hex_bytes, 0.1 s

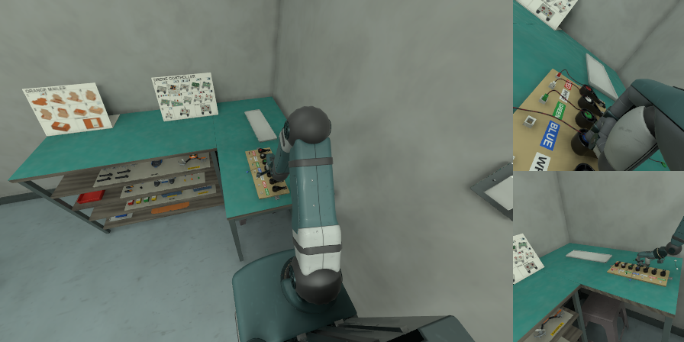R 63 706 653, -10 93 35, -1 -35 94, 0, tips 21 43 81, 18 46 124, 6 44 74. Base. Head -14 49. Camera 747, 0 75 66, 100 0 0

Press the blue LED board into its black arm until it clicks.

7FC7F0830800800800FFF800800800800800800800800800800800800800800
